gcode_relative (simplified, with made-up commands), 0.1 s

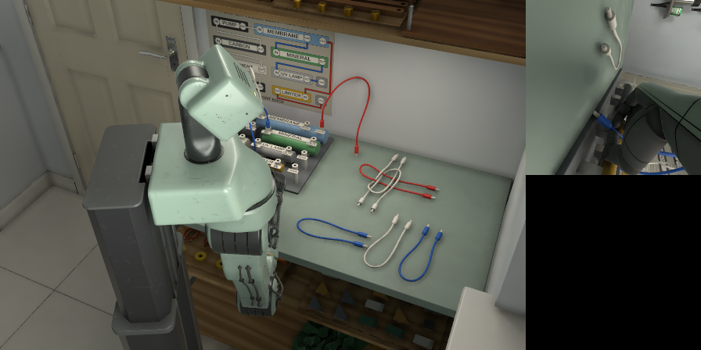R 96 679 45, 30 83 -47, -93 36 4, 0, tips 23 42 129, 24 70 131, 8 53 90, -14 48 80. Base. Camera 136 -785 1249, -1 76 -65, 100 -3 -4

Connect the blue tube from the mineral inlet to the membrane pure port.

G91 G1 X0.0 Y0.0 Z0.0 A0.0 B0.0 C0.0 S0.5
M100 (thumb) -0.5 1.8 0.1
M100 (index) -0.1 -1.3 -0.1
